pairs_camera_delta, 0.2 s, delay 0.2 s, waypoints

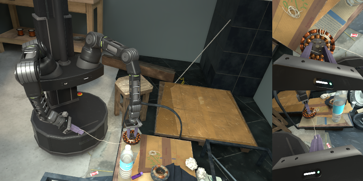R -355 269 1336, 69 52 50, 18 55 -82, 0. L -31 329 1507, -9 84 54, -94 10 -31, 42. Camera 1212, 9 -84 -54

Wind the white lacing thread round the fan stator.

R: position x=-3 y=+27 z=+18 rotation rx=-0.1 ry=+0.3 rz=+0.1 | L: position x=-2 y=+24 z=+15 rotation rx=-0.2 ry=-0.4 rz=-0.5 grip=+15
